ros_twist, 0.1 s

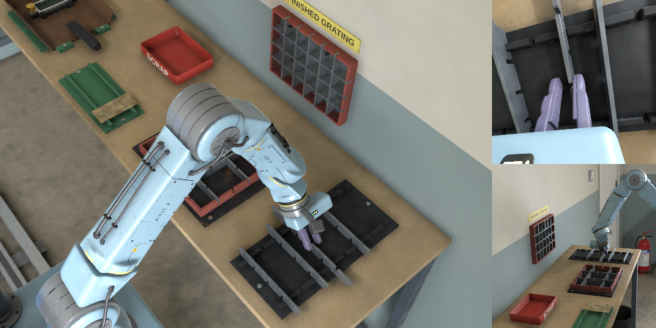R 528 -109 27, 0 -55 -84, -100 1 0, 16. Base. Camera -5 -535 1145, 40 48 -78, 77 -64 0

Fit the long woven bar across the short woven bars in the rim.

twist: {linear: {x: 0.000, y: 0.000, z: 0.000}, angular: {x: 0.00, y: 0.00, z: 0.00}}
gripper: {position: 0.016}
cmd_vel: {linear: {x: 0.000, y: 0.000}, angular: {z: 0.00}}
